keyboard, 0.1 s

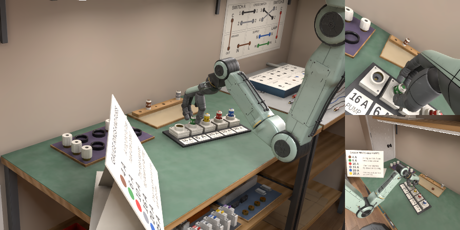R 134 654 1568, 0 100 0, -59 0 80, 30, tips 19 32 149, 31 80 150, 8 80 150, -13 51 74. Base. Camera 723, 3 38 92, 100 -8 0

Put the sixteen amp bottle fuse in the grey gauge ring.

> x1
